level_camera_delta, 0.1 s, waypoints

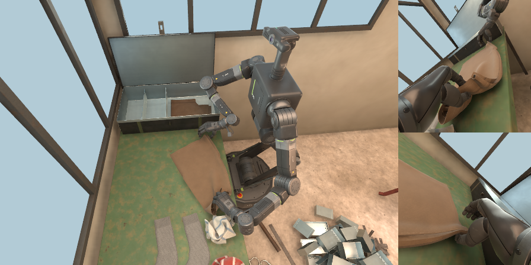R 39 1094 874, -37 93 -1, -93 -38 -1, 53, tips 15 13 125, 21 81 125, 4 80 125, -12 81 122, -27 83 110. L 111 1093 450, -28 86 42, 50 50 -71, 4, tips 15 -36 124, 22 -54 126, 10 -56 128, -13 -47 122, -27 -49 109. Base. Camera 1933, 0 77 64, 100 0 0

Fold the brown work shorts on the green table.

R517500505500500500501t500500500i500500500m500501500r499499501l500500500 L500500500500500500496t505461479i497524488m496517491r500500500l500500500 B500500500
